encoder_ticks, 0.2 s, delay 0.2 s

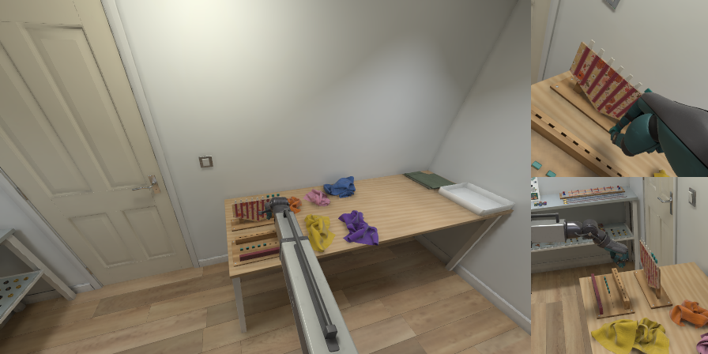R joints 6 88 121 6 -47 -9, 771 -45 972, 7 0 -100, 100 1 7, 0, tips 15 44 122, 16 61 122, 6 36 76, -8 28 64, -17 31 57. Torso joints 690. Base. Camera 42 150 1694, 83 -20 -51, -23 -97 0
2115,3044,121,2112,1512,1950,0,15,44,122,16,61,122,6,36,76,-8,28,64,-17,31,57,690,0,0,2048

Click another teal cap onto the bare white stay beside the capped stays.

2107,3114,184,2100,1449,1966,0,16,57,116,18,46,118,6,35,72,-8,28,63,-17,31,58,690,0,0,2048
